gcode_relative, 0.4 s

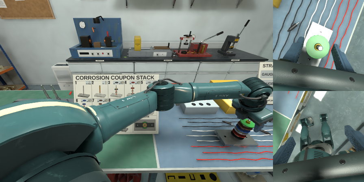R 335 -110 449, 0 0 -100, 0 -100 0, 110. L 653 -63 125, 40 -29 -87, -58 -81 0, 62. Base. Head 44 34. Camera 93 61 501, 60 57 -56, 69 -72 0

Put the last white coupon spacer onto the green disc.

T2 G91 G1 X-1.1 Y3.1 Z57.4
